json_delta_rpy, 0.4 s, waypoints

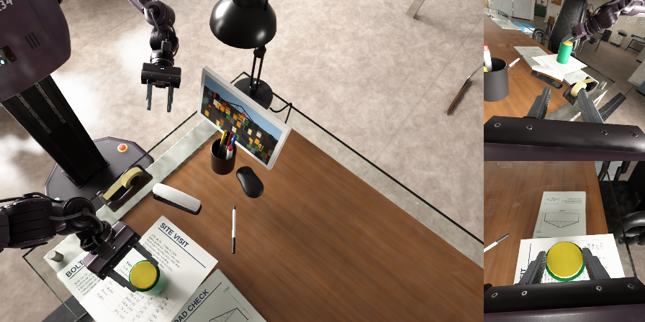R 609 -130 133, 71 6 -71, 8 -100 0, 59. L 304 208 152, 64 -73 -25, -71 -68 18, 45. Camera 799 -104 918, -24 40 -89, 76 65 9

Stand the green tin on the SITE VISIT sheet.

{"right": {"position": {"x": -0.7, "y": 0.1, "z": -3.8}, "rotation": {"roll": 0.1, "pitch": -0.1, "yaw": 0.0}, "grip": 0.77}, "left": {"position": {"x": -0.1, "y": -0.1, "z": 0.0}}}
